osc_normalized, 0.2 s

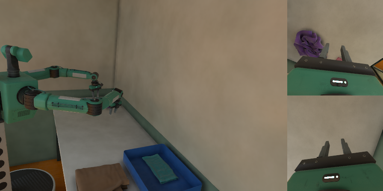R 682 -360 141, 7 28 -96, 99 -10 4, 40. L 752 -24 172, 9 -1 -100, -99 8 -9, 40. Base. Camera -458 -1585 889, 74 59 -32, 65 -76 11

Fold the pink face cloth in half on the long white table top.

[-0.112, 0.244, -0.008, -0.079, 0.029, -0.036, 0.27, 0.027, 0.085, 0.022, 0.007, 0.017, -0.036, 0.27, 0.000, 0.000, 0.000]
